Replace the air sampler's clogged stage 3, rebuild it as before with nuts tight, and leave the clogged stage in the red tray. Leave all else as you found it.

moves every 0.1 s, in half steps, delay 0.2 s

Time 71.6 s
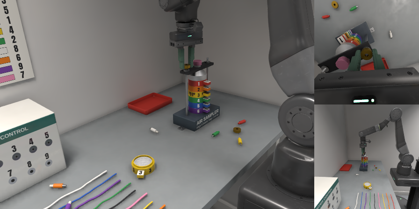C524 R524569492500600500410500456027e562469419

hold
hold
hold
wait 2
R500500496500522500500
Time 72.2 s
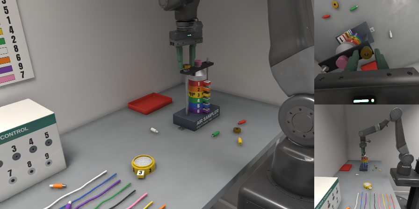C524 R524569492500600500410500456038e562469419

R500500496500560500500
R502500498500586500500
R502500498500594500500
R502500498500596500500
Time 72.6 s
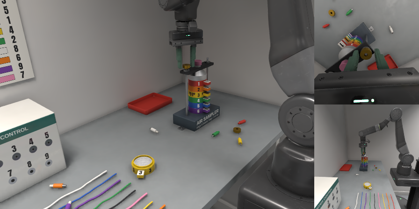C524 R524569492500600500400500493038e562469419

R500500498500596500500
R500500498500596500500
R500500498500598500500
R502500498500598500500
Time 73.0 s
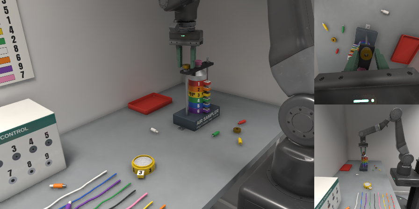C524 R524569492500600500420500560038e562469419

R502498498500596500500
R500498498500596500500
R500500498500596500500
R500500498500596498500
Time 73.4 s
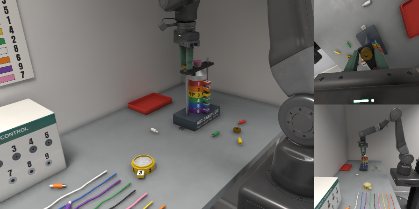C524 R524569492500600500480500598038e562469419

R502500498500596498500
R500500498500576500500
R502498498500538500500
R502498498
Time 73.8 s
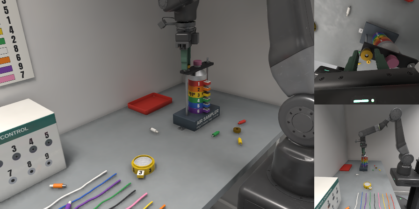C524 R524569492501600500544500590038e561469419

hold
hold
R500498498500500500463
hold
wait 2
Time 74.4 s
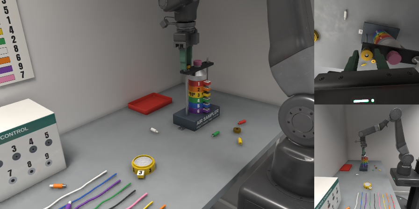C524 R524569492501600499548500588038e561469419

hold
hold
R500500498502478500500
R500500498500440502500
R502498498500412500500
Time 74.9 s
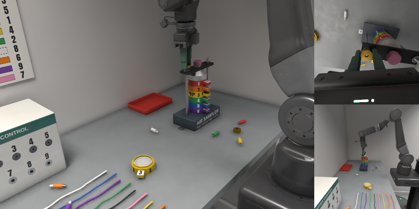C524 R524569492501600499547500588027e561469419

R502498498500404500500
R502498498500404500500
R502496498500404500500
R502496500500402500500
